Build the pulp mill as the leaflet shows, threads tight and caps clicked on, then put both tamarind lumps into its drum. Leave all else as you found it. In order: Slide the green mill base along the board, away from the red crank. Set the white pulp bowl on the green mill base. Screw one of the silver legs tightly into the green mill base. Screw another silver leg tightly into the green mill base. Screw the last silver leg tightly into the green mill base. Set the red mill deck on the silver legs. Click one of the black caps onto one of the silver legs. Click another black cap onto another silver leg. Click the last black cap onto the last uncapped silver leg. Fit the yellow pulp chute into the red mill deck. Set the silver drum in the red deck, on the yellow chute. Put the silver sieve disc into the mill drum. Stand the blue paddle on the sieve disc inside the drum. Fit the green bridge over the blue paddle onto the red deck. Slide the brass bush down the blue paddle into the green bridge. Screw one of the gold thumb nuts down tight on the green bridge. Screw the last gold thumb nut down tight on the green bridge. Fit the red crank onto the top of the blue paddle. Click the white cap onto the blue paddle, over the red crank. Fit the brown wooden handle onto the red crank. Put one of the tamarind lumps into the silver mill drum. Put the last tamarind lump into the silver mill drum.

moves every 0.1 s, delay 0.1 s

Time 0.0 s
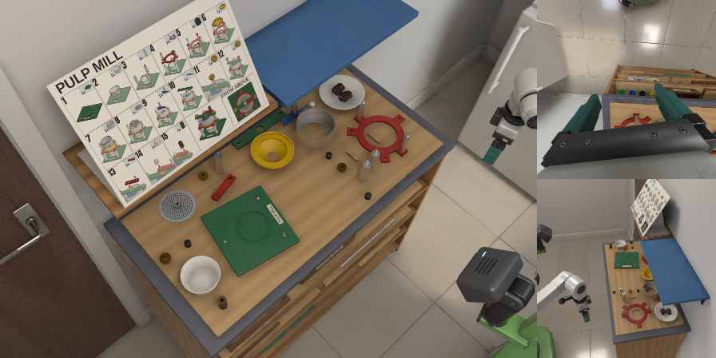C558 R655789454500600500444500417094e732744417

hold
R500497500
R500491500e500492500
R500483500e500483500
R500476500e500477500
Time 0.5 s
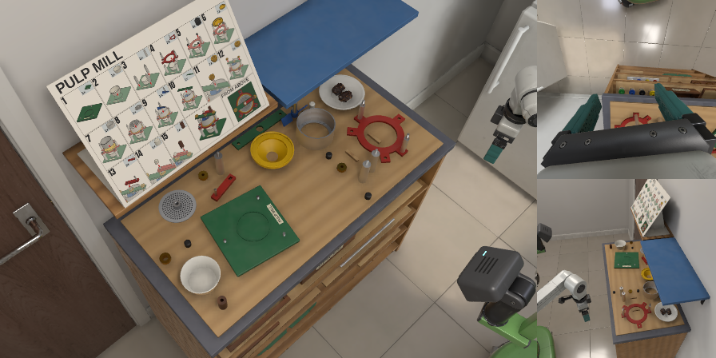C558 R655787454500600500444500417094e732743417

R500473500e499475500
R500475500e500477500
R500477500e500477500
R500477499e500477500
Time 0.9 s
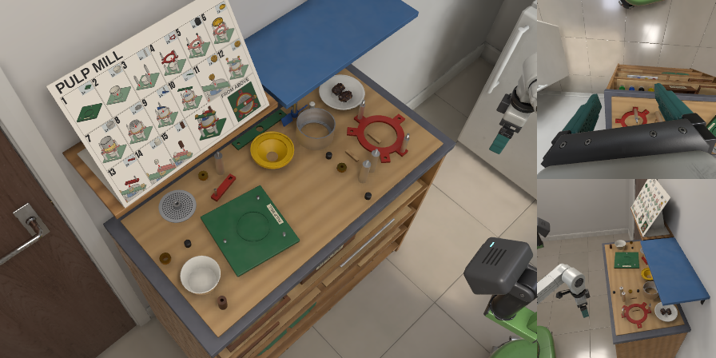C558 R655775454500600500444500417094e732733417

R500477499e500477500
R500479500e500479500
R500485500e501482500
R500493500
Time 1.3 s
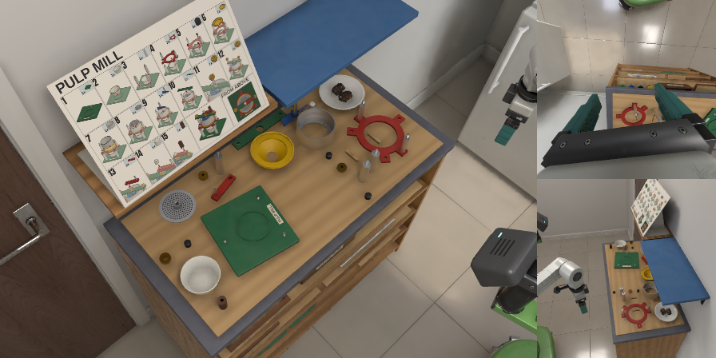C558 R655766454500600500444500417094e732723417

hold
R500500500
hold
hold
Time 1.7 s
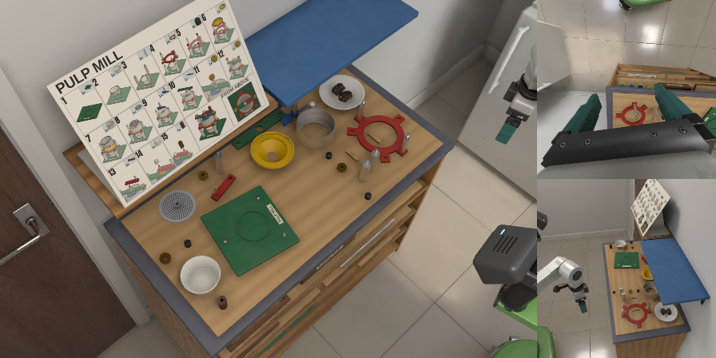C558 R655765454500600500444500417094e732721417

hold
B501502499
B505509495
B512520488
B518530482
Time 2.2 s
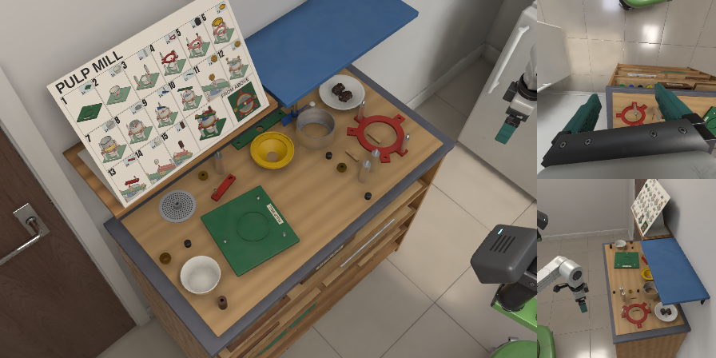C558 R654765453500600500443500418094e731721416

B523539476
B527546472
B530550469
B532553468
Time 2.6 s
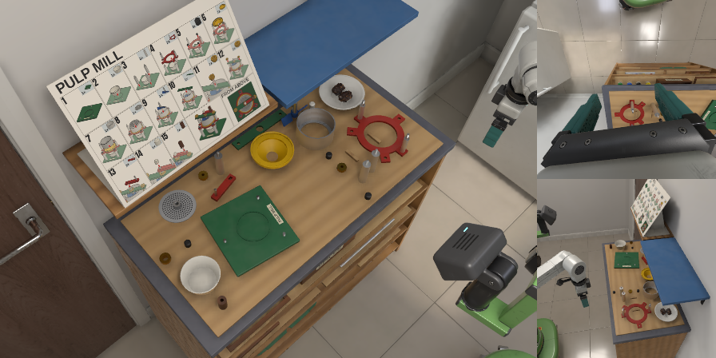C558 R648765450500600500438500422094e721721408

B533553468
B531551469
B528547471
B524541475
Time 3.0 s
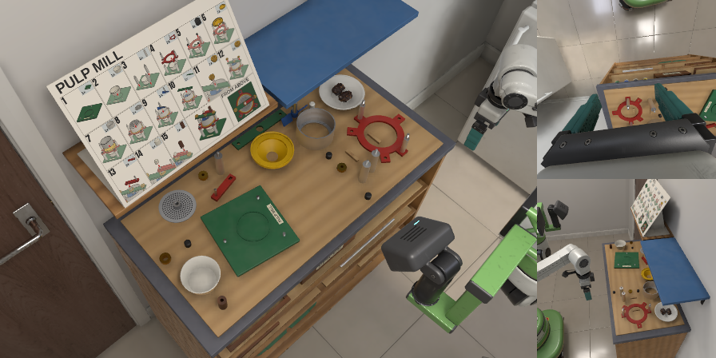C558 R636765447500600500430500429094e706721399

B519532481
B513522487
B507512493
hold
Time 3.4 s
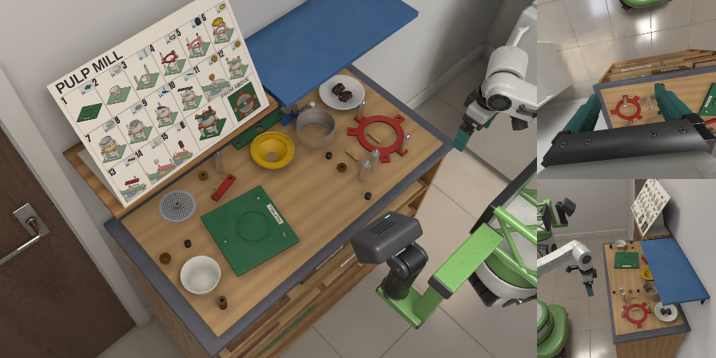C558 R630765446500600500426500433094e696721393

hold
hold
hold
R489505497500497500460
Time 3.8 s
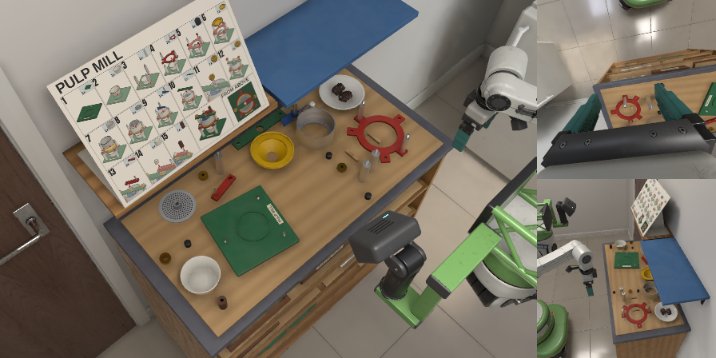C558 R630765446500600500426500433094e695721393

R477512493500493500460
R461520489500489500460
R451525485500488500500
R445527484500488500460e475506536
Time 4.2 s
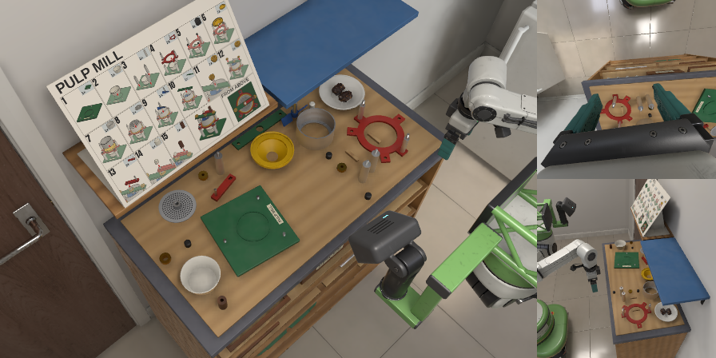C558 R618771443500600500434500425086e692723398

R445527484500489500460e469505538
R444528484500489500460e464508540
R443528483500488501460e460512540
R444528483500486501467e455514539
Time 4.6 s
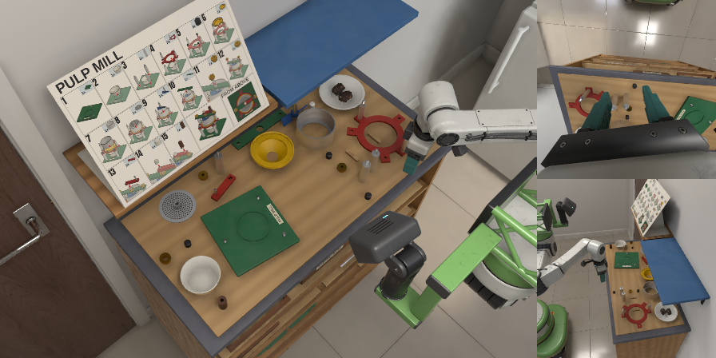C558 R597782437501600500445501416055e680726415

R445527483500484501500e450516537
R444527484500482501500e447517534
R444528484500480501500e444518530
R444528483500479500500
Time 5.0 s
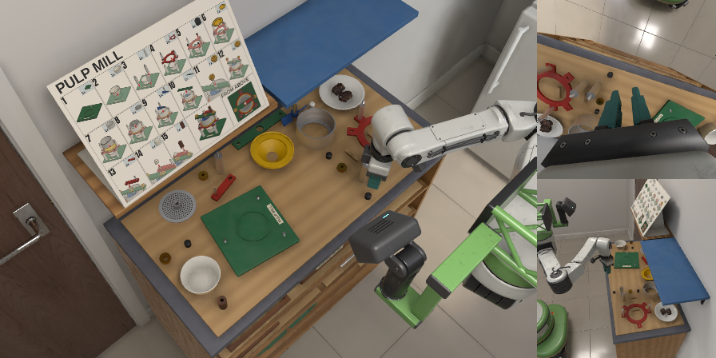C558 R574794431500600500466500406022e659732431

R444527483500479500500
R445527483500479501500
R445528483500480501500e440519511
R445528483500482501500e440518507
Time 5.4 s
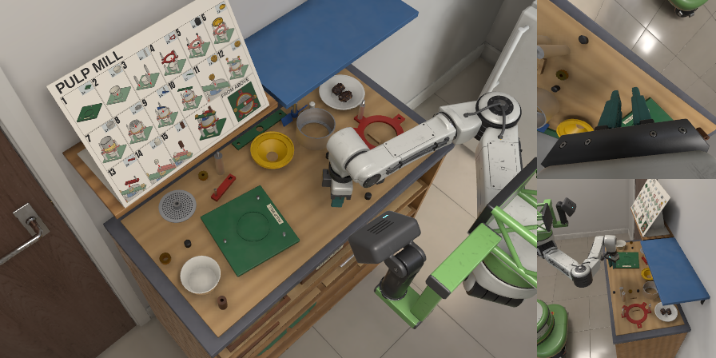C558 R547807423500600500499500400022e634741441

R445528483500484501500e439518501
R445528483500486500500
R445527483501487500500
R445526484501489501500
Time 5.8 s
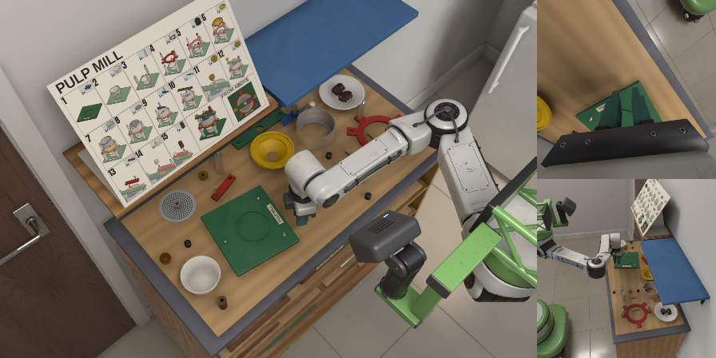C558 R524819416501600500522499402022e608748442

R448526485500491501500e449517486
R456522487500494501500e458512486
R466516490500496501500
R478509495500498501500
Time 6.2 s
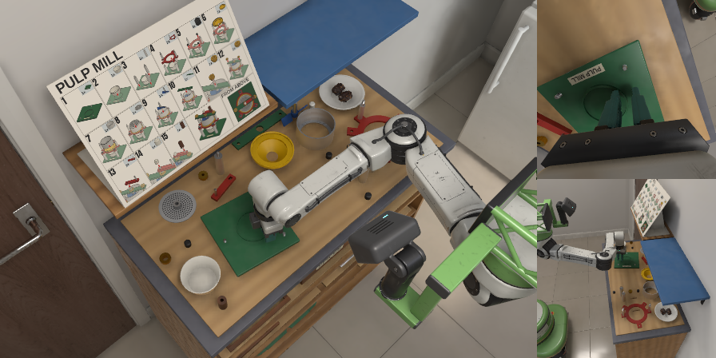C558 R505829410501600500533500406022e586755437

R488505498500499501500
R495501499
R499500500
R500499501500500500500
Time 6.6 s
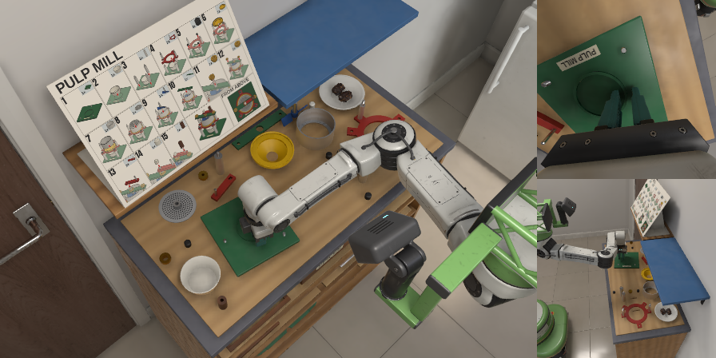C558 R499831409500600500535500407022e580757434

hold
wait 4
R501499500
hold
hold
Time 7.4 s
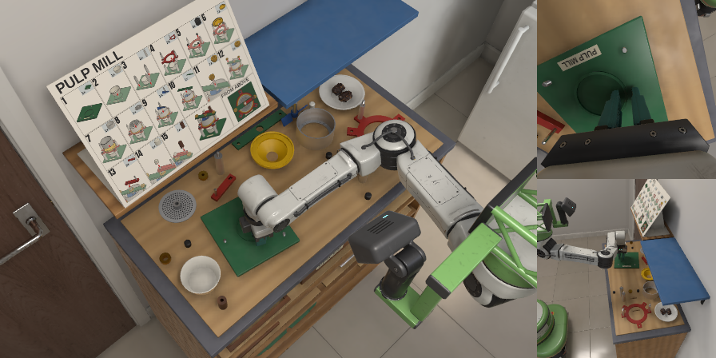C558 R499831409500600500536500407022e580757434

hold
R500504500
R500507501
R500507501
hold
